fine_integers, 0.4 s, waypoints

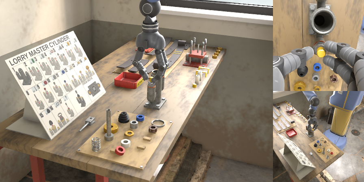R 749 -115 142, -4 -1 -100, -93 37 4, 18, tips 0 -21 177, 15 19 178, -15 20 178. Base. Camera 775 1106 629, 2 -91 -41, -100 -3 2
74928,-11464,14177,17449,-25630,-292,1759,0,-2055,17669,1517,1949,17773,-1517,1959,17823,0,0,0

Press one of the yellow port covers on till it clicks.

74150,-11096,15919,17519,-25733,-87,1740,0,-2068,17667,1517,1928,17773,-1517,1913,17826,8,3,-1
